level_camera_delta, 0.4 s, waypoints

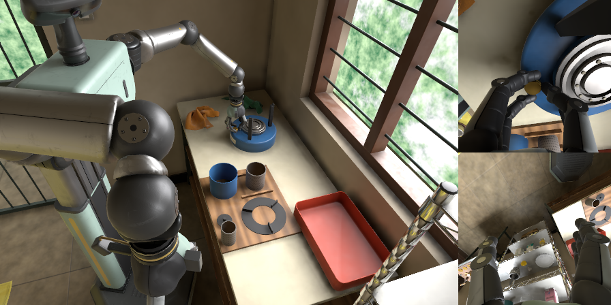R -92 504 209, 0 100 0, 13 0 99, 126, tips 0 -75 145, 23 74 147, 0 74 147, -23 74 147. L 41 1001 1271, 0 100 -1, 100 0 1, 26, tips 0 19 144, 23 0 142, 0 -25 148, -23 -2 143. Base. Camera 1089, 0 68 73, 100 -1 0

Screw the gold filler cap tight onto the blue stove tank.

R499500500500500500500 L500460500500500500510t500507500i500487502m500493499r500484502 B500500500
